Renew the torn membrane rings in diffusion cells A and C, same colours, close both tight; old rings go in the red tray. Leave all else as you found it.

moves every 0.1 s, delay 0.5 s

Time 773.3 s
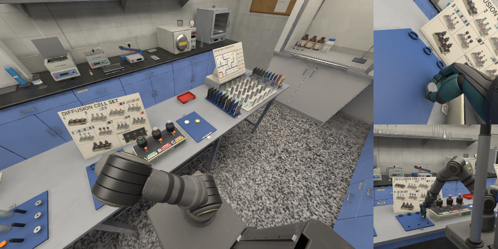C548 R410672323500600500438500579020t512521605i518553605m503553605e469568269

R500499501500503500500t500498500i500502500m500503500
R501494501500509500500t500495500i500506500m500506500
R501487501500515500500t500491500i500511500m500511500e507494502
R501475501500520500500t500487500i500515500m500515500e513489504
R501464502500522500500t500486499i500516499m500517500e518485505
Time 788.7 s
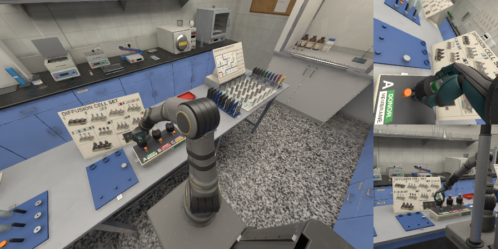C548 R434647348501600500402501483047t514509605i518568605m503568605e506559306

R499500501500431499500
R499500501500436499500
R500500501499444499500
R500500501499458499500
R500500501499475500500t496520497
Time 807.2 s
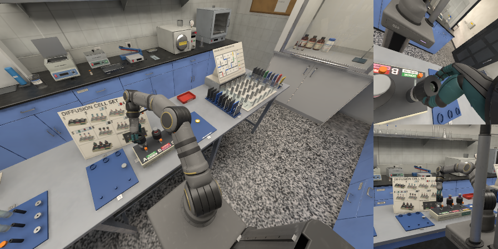C548 R434639348500600501474501404046t513509604i518569605m503568605e495576322

R499474499500531500500
R494467494500526500500
R482472481500524501500
R470484467500523501500
R460497457500523500500t503521496
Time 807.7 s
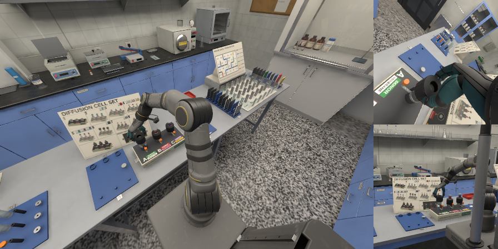C548 R434638348500600500411500455046t513509604i518569605m503568605e505561308

R457506454500523500500
R457514454500523500500
R458520455500524500500
R460527457500524501500
R462533460500524501500
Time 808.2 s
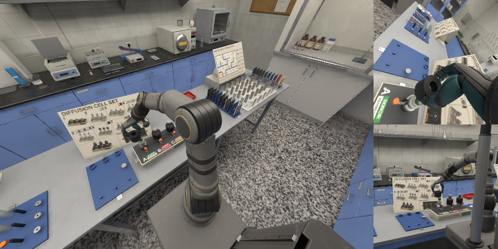C548 R428628341500600500400500491046t513509604i518569605m503568605e505554293

R466541465500523501500
R470547469500522501500
R477551476500522501500
R484552482501523501500
R490548490501523500500t500520497i499486498
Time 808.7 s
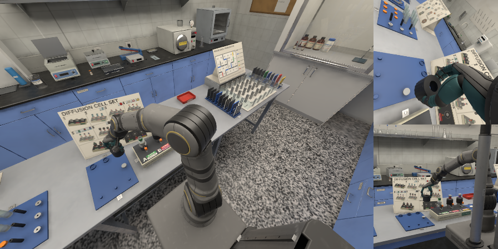C548 R411636323501600500403501526046t514510604i518569605m503568605e499554288

R495540496502524500500
R498530501502524500500
R499521502502523501500
R500512502502517501500
hold
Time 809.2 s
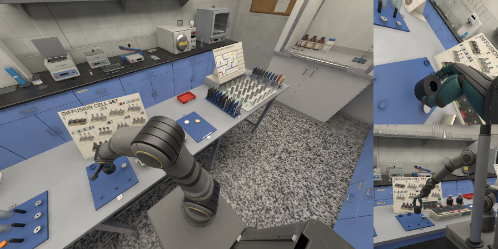C548 R401656311500600498417501555046t514510604i518569605m503568605e480560278

hold
R501500502
hold
hold
Rt501512499i499493500m500497500
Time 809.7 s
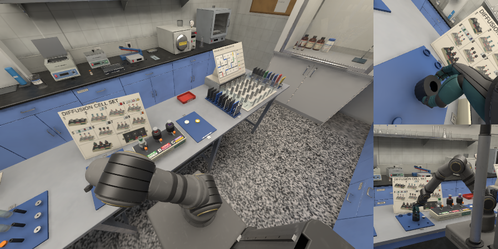C547 R400667310499600500437500577046t513509604i518569605m503568605e471567267

R501500501499499500500t500501500i500499500m500499500
Rt500499500i500501500m500501500
R501500501500498500500t500499500i500501500m500502500
R500499501500498500500t500499500i500502500m500502500
R500498501500497500500t500498500i500503500m500503500
R500492501500493500500t500494500i500506500m500505500
R501485501500489500500t500496500i500504500
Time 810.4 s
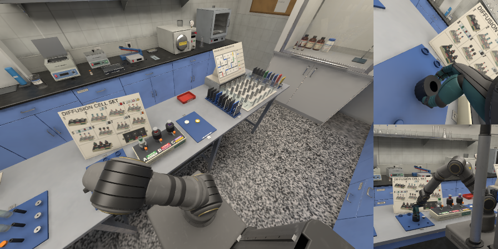C547 R400667310499600500438500578048t513508604i518570605m503568606e470567267

R502473502500486500500t500498500i500501500
R504461504500484500500
R510449511500484500500
R518444519500484500500
R527445529500484500500
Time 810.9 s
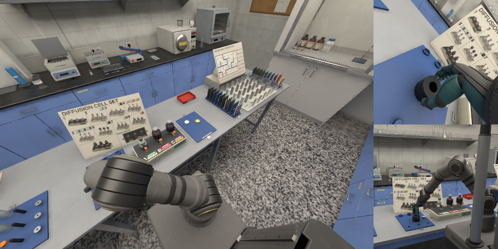C547 R400666310499600500433500575057t513504604i518575605m503573606e472565268

R535452537500483500500
R541462544500483499500
R545471548499483499500
R546479550499483500500
R546484551500483501500
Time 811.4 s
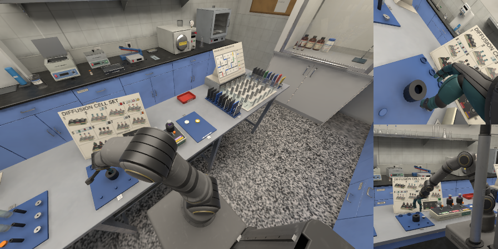C548 R403649314499600500419499558059t513503604i518575605m503575605e489556280

R545491549500483501500
R542497545500483501500
R532504534500483500500
R521509523500484500500
R510508512501488500500
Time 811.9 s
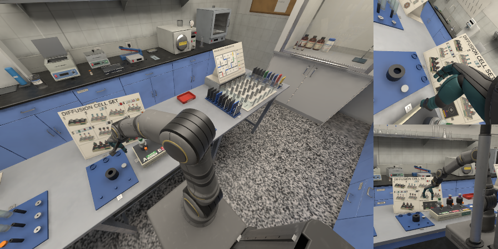C548 R420635332501600500407501538059t513503604i518575605m503575605e502553285

R505505506
hold
hold
hold
hold
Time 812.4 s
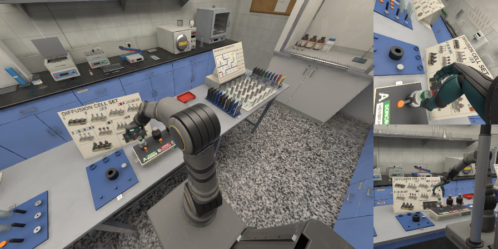C548 R434636347500600500401500514059t513503604i518575605m503575605e503554291

R500505501t499506500i500495500m500495500
R500509501
R500513501t500506500i500495500
R500513501t500505500i500495500m500495500
R500511500t500505500i500495500m500495500
R500509500t500505500i500495500m500495500
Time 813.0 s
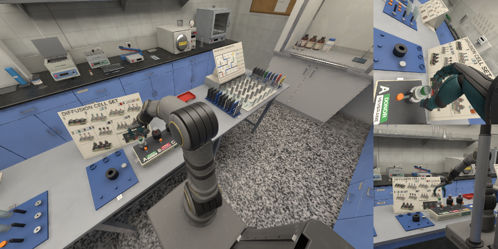C548 R434636348500600500401500512057t513504604i518574605m503574605e503554292

R500506500t500504500i500495500m500494500
R500504501t500504500i500495500m500494500
R500502501t500504500i500495500m500494500
Rt500504500i500495500m500494500
Rt500504500i500495500m500494500
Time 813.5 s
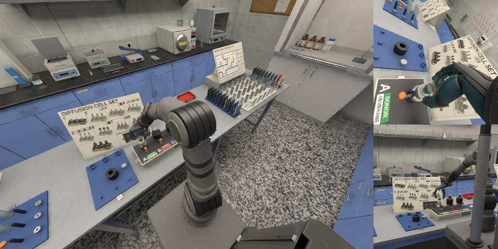C548 R434641348500600500401500512041t513512604i518566605m503566606e502555294

Rt500504500i500495500m500494500
R500500500t500504500i500495500m500494500
Rt500504500i500495500m500494500
Rt500504500i500495500m500494500
Rt500505500i500494500m500494500
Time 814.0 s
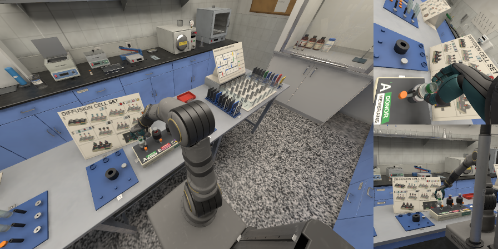C548 R434642348500600500401500512027t513518604i518558605m503557606e502555295

Rt500501500i500498500m500498499
Rt500506498i500497498m501498498
Rt501512497i500494498m501497498
Rt501515496i499492497m501496498
R500498501499502500500m500495498
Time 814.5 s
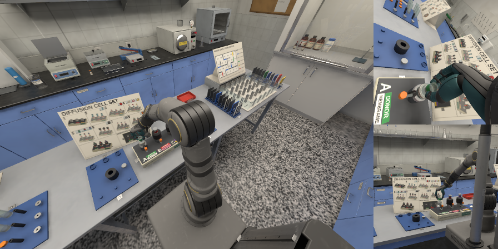C548 R434642348500600500401500512017t513522605i518552606m503550606e502555295

R500491501499507500500t501514496i499491497m500494498
R495486499500512500500
R481485492500515500500
R465489486500516500500
R450497480500517500500
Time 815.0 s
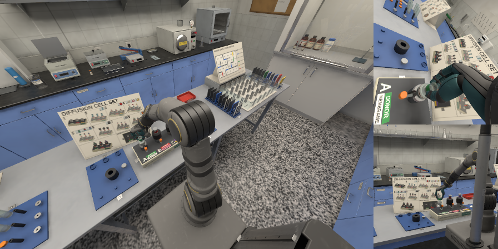C548 R434642348500600500401500512014t513523604i518551605m504549605e502555295

R442505477500517500500
R439513476500517501500
R440521476500517501500
R443530478501517501500
R449538480501517501500
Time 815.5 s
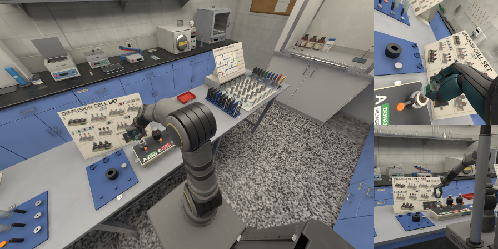C548 R425638345500600500405501531014t513524604i517551605m503549606e500554291

R459546484501517500500
R471549488501517500500
R482547493501518500500
R491541496501518501500
R497531499501518501500
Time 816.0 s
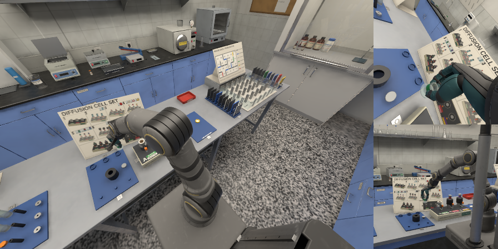C548 R401648335500600499415501553014t514524604i517551605m503549606e483560289

R500522501501515500500
R501511501501510500500
R501505501500505500500t499513496
hold
R501500501500501500500
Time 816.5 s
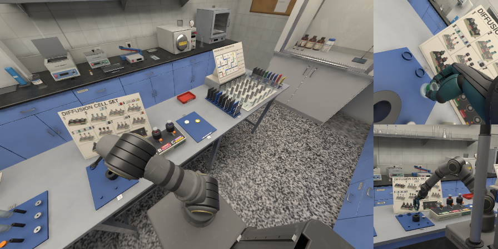C548 R393666331500600499431501573014t514524604i517551605m503549606e465572278

R501500501
hold
Rt500512497
Rt500505499i500496499m500498499
R500499501500499500500t500499500i500501500m500501500
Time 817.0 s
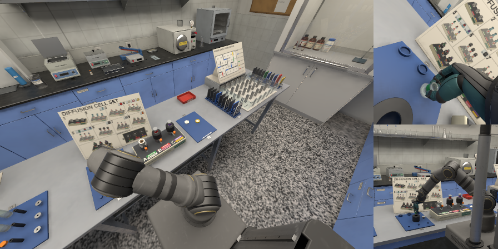C548 R393669331500600500438500578014t513523604i517551605m503549606e462575274

R500499501500498500500
Rt500499500i500502500m500502500
R501499501500498500500t500498500i500502500m500502500
R501499501500498500500t500496500i500504500m500504500
R501495501500494500500t500491500i500510500m500513499
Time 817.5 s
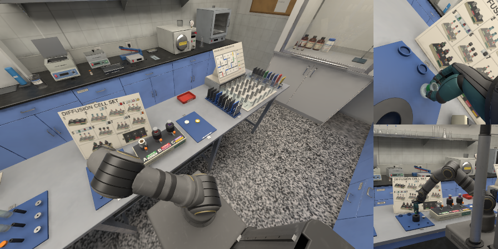C548 R393669331500600500438500579015t513523604i518551605m503549606e462575274

R501489500499489500500t500487500i500515500m500516499
R502477501499485500500t500483500i500518500m500518500
R504464502499482501500t500488500m500514500
R514455507500481501500t500494500
R528451512500481500500
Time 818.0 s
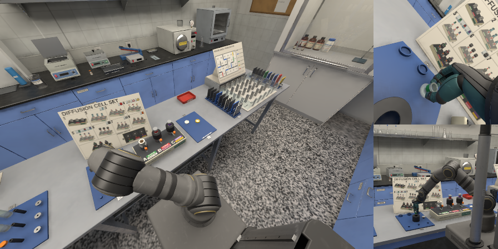C548 R393669331500600500436500577022t512519604i518555605m503553606e463574276

R542454517500481500500
R553460521500481500500
R559469524500481500500
R563476525500481500500
R562483525500481500500
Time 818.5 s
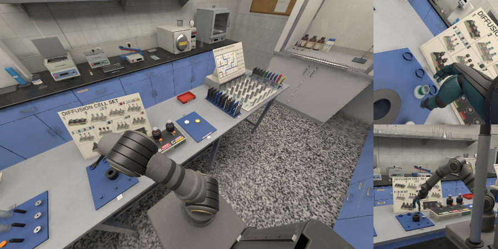C548 R396657332500600500421500561059t512503605i518574606m503574605e476564287

R559489523499481500500
R549496519499481500500
R536501515499481501500e513501508
R522504509499485501500
R511503505
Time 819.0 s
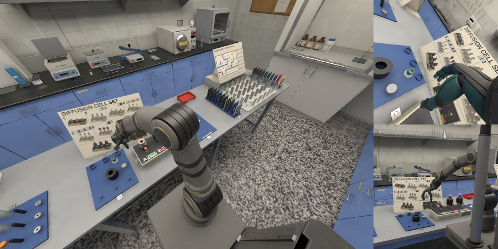C548 R420642342500600501406500535059t512503605i518575606m503575605e499556295

hold
hold
hold
R500506501500500499500m500499500
R501512501t500504500i500496500m500495500
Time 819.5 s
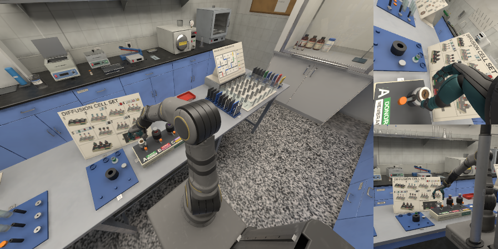C548 R434642348499600500401499513059t512503605i518575606m503575605e505556297

R501515501
R501515501t500504500i500496500m500495500
R500511501t500504500i500496500m500495500
R500508500t500504500i500496500m500495500
Rt500504500i500495500m500495500
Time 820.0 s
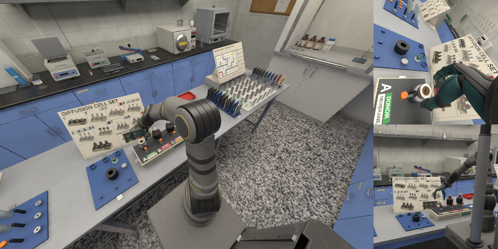C548 R434644348500600500401500512058t512503605i518574606m503574605e505556298

Rt500504500i500495500m500495500
Rt500504500i500495500m500495500
Rt500504500i500494500m500495500
Rt500504500i500494500m500495500
Rt500504500i500494500m500494500
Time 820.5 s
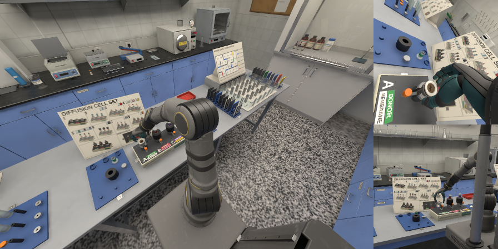C548 R434648348500600500401500512045t512509605i518567606m503566605e505557301

Rt500505500i500494500m500494500
Rt500505500i500499500m500494500
Rt500503499i500497499m500499499
Rt501508498i500494498m500498498
R500496501500503500500t501513497i500490497m501497498
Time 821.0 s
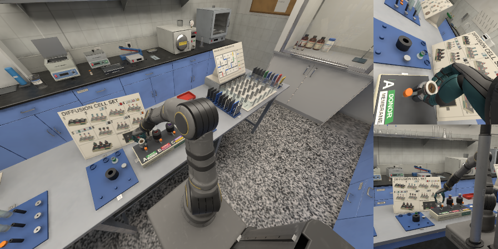C548 R434648348500600500401500512031t513515605i518559606m503559605e505557301

R501488501500507501500t501514497m501496498
R502475505500511502500i499490498m500495499
R504462511501513503500t501514498m500495499
R507454524501514503500
R511454539501514503500t501514497
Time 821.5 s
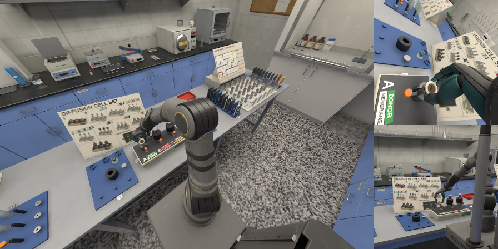C548 R434648348500600500401500512028t513516604i518558605m503556605e505557301

R515461552501514503500
R518469562501515503500
R520478567501515503500
R520485570502515503500
R520492570502514503500
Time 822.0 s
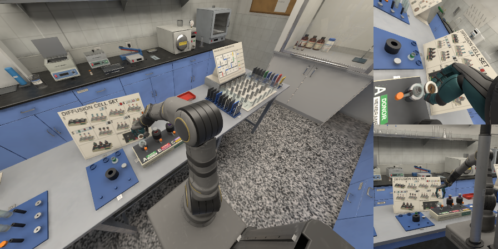C547 R436636353497600501404497528027t513517605i517557606m503556605e506554293

R520497571502514503500
R521503571502514502500
R521509570502515502500
R520515569503515502500
R519520568503515502500
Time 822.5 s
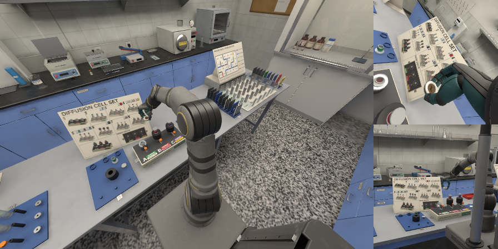C548 R443624381493600503413492548027t513517604i517557606m503556605e506558303

R518526566503515503500
R517532563503515502500
R516540558504515502500
R514548552504514502500
R511554543504514502500
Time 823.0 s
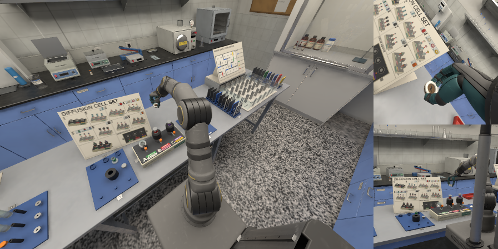C548 R451628410491599507425489565027t513517604i517557606m503556605e504571320

R509558532504514502500
R505553521504515502500
R502543511504515502500
R500529505503512501500
hold
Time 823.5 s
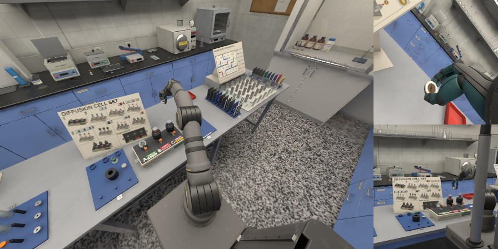C548 R458645434490599512440484579027t513517604i517557606m503556605e500593334

hold
R500502500
hold
hold
hold
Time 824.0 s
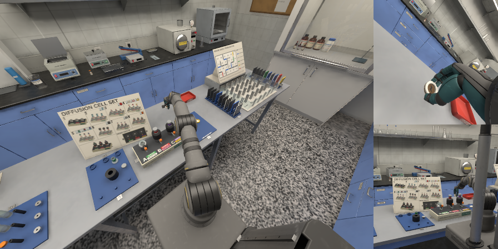C548 R459661440491598518456480587027t513517604i517557606m503556605e497602336

hold
R500499499
hold
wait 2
B500499500
B502493500
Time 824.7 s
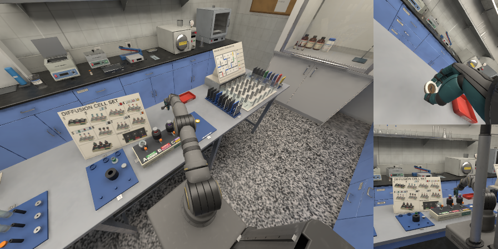C548 R459661440491598518456480588027t513517604i517557606m503556605e497602336

B506482500
B511469500
B515458499
B517449499
B519443499
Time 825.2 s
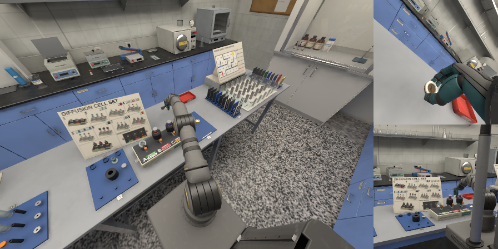C547 R459661440491598519456479587027t513517604i517557606m503556605e497601336

B520441499
B520441499
B519445500
B517452500
B513461500
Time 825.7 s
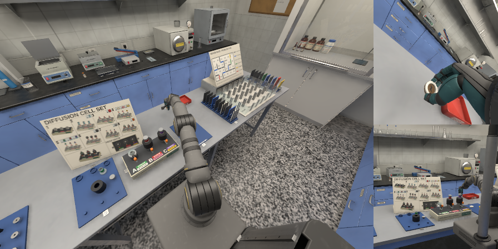C548 R459661440491598519456479588027t513517604i517557606m503556605e497601336

R499499498 B509472500
B505485500
hold
hold
hold
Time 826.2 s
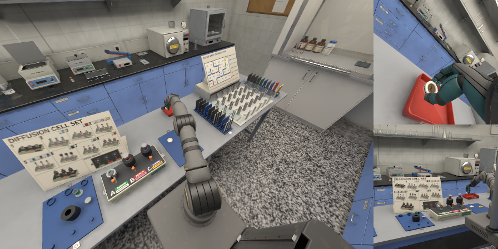C548 R459662439491598518456480588027t513517604i517557606m503556605e496601335

hold
hold
hold
R498505502501500501500
R497512504502501501500
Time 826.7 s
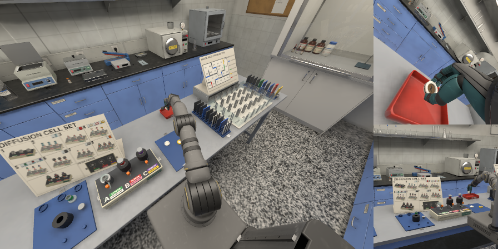C548 R459661439491598518456480588027t513517604i517557606m503556605e497601336

R497521504503501502500
R499526502503501501500
R500526500503501501500
R500521500503501501500
R500513500
hold
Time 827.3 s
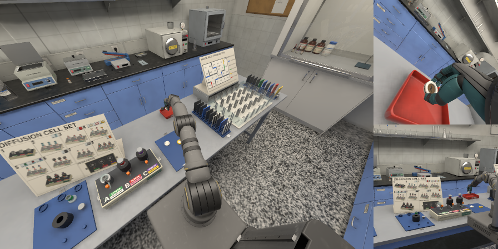C548 R458664440491598520457478588027t513517604i517557606m503556605e496604336

hold
hold
hold
R500499500t500507499i500495499m500498499
R500498500500499500500t500499500i500499500m500499500
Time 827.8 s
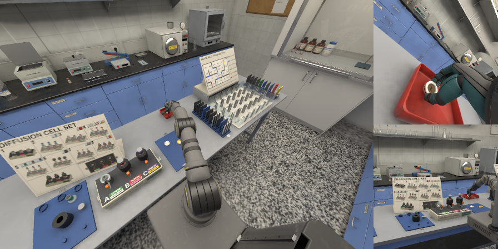C548 R458672441489597524458474587027t513517604i517557606m503556605e497608337

R500498501500498500500i500501500m500501500
R500497501t500499500i500502500m500502500
R500497501500498500500t500499500i500503500m500503500
R500496501500498500500t500498500i500503500m500503500
R500491501498497499500t500492500i500510500m500511500
R500485500496496498500t500488500i500514500m500515500
R503475498495496498500i500513500m500514500
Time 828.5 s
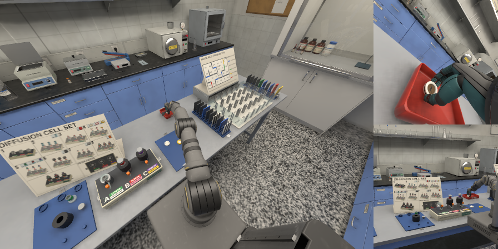C548 R458672441489597523457474586031t512515604i517559606m503557606e498608337

R509470494494496498500t500495500
R525475483494496497500
R540485471494495497500
R550494462494495497500
R554499457494494497500
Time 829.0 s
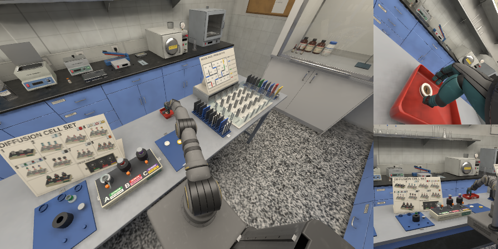C548 R458668441490597520453478585055t512505605i518572606m503572606e498608337

R554502456494494496500
R554505457494495496500
R551507459494495496500
R547510464494495496500
R536511472494495496500
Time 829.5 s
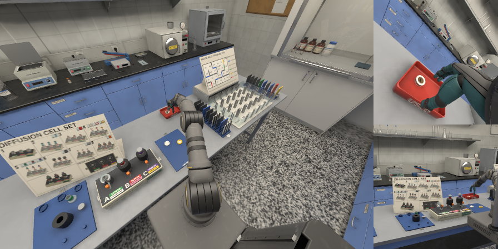C548 R473662430493599512447486584059t512503605i518575606m503575606e509589334

R525512481494495496500
R513508490
R506505495
hold
hold
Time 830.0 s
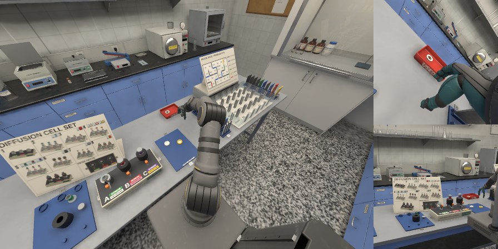C548 R494665414498600504440495580059t512503605i518575606m503575606e524579327

hold
hold
B499503500
B496512500
B491524499
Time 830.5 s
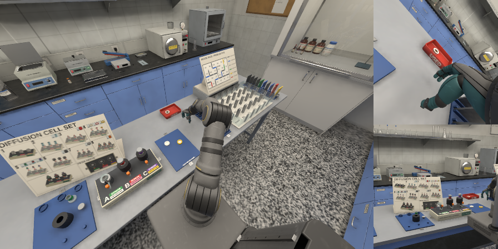C548 R497667411500600501438500579059t512503605i518575606m503575606e525579326

B487537499
B484547499
B481554499
B479558499
B479560499
